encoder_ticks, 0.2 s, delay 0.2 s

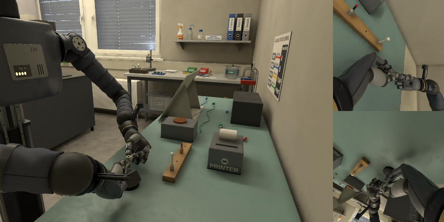R joints 63 35 -81 71 126 -64 90, 541 -42 929, -28 96 -1, 5 1 -100, 11, tips 14 35 125, 24 61 126, 6 60 125, -10 40 59, -22 40 53. L joints 21 38 -52 108 15 -20 143, 523 20 929, 25 -97 1, -82 -21 52, 3, tips 15 -36 124, 24 -53 125, 6 -56 125, -10 -43 56, -22 -42 51. Torso joints 734. Camera 853 -439 1244, -41 86 -29, 90 44 2
2767,2445,1130,2859,3476,1316,3068,11,14,35,125,24,61,126,6,60,125,-10,40,59,-22,40,53,2282,2486,1454,3276,2214,1825,3671,3,15,-36,124,24,-53,125,6,-56,125,-10,-43,56,-22,-42,51,734

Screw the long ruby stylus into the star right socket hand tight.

2536,2511,1329,3003,3455,1623,2544,8,15,38,125,24,57,126,6,57,125,-10,40,63,-21,40,57,2282,2487,1452,3273,2215,1825,3671,0,15,-50,119,22,-48,123,6,-49,122,-10,-42,56,-21,-42,51,735
